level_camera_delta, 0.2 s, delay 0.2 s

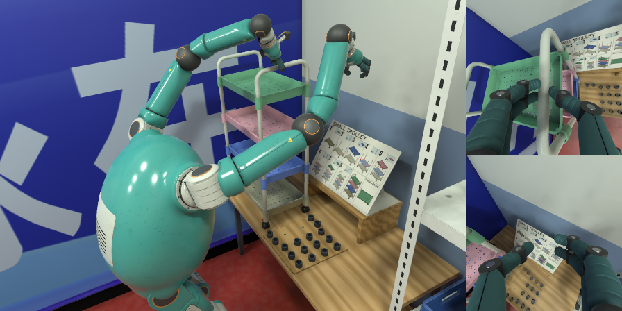R 401 344 1174, 44 66 61, 85 -9 -52, 32, tips 0 -25 145, 12 24 146, -12 24 147. L 147 322 1286, 31 73 61, 37 50 -78, 11, tips 0 15 145, 12 -12 146, -12 -14 146. Base. Camera 1660, -5 48 88, 99 10 0

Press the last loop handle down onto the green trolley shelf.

R502501501500500500501t500500500i500499500m500500500 L501510502500500500489t500490496i500506498m500511496 B500500500
